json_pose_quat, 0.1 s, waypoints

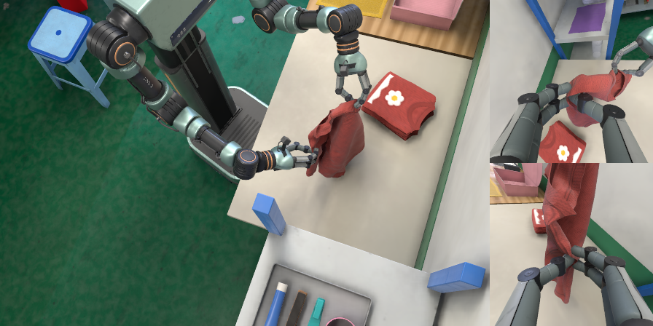R 560 -59 271, 47 75 -47, 87 -32 37, 0, tips 0 -4 142, 12 8 144, -12 8 145. L 600 94 426, 53 -48 -70, -83 -47 -31, 0, tips 0 5 142, 12 -8 145, -12 -6 144. Base. Camera 873 -413 1695, -31 13 -94, 76 63 -16
{"right": {"position": [0.560, -0.059, 0.271], "rotation": [0.147, -0.644, -0.566, -0.493], "gripper": 0.000, "thumb": [0.000, -0.004, 0.142], "index": [0.012, 0.008, 0.144], "middle": [-0.012, 0.008, 0.145]}, "left": {"position": [0.600, 0.094, 0.426], "rotation": [0.056, 0.764, -0.514, 0.386], "gripper": 0.000, "thumb": [0.000, 0.005, 0.142], "index": [0.012, -0.008, 0.145], "middle": [-0.012, -0.006, 0.144]}, "base": [0.000, 0.000, 0.000]}

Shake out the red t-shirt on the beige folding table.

{"right": {"position": [0.569, -0.077, 0.299], "rotation": [0.126, -0.643, -0.578, -0.487], "thumb": [0.000, 0.012, 0.133], "index": [0.012, -0.006, 0.138], "middle": [-0.012, -0.007, 0.138]}, "left": {"position": [0.602, 0.098, 0.427], "rotation": [0.021, 0.740, -0.551, 0.386], "thumb": [0.000, -0.011, 0.133], "index": [0.012, 0.008, 0.138], "middle": [-0.012, 0.007, 0.138]}}
